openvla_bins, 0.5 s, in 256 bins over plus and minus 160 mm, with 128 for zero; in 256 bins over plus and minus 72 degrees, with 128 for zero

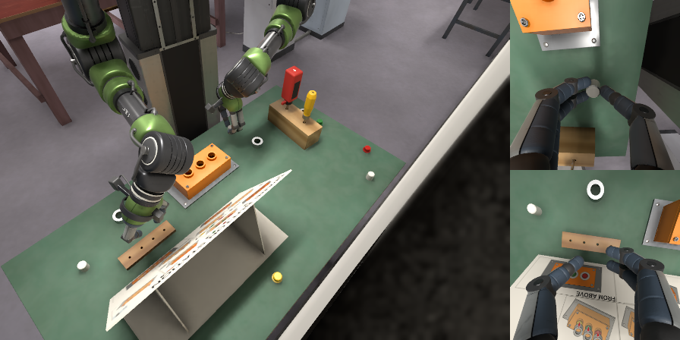R -253 126 686, -26 48 84, 49 -68 54, 32, tips 0 -25 146, 12 24 147, -12 24 146. L -79 -142 956, -5 61 79, -61 -65 46, 13, tips 0 15 145, 12 -14 147, -12 -16 146. Base. Camera 1604, 6 -61 -79

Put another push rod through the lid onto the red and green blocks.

32 175 127 105 180 182 65 128 128 128 128 128 128 128 128 128 80 184 54 130 114 111 0 128 128 128 128 128 128 128 128 128 128 128 128
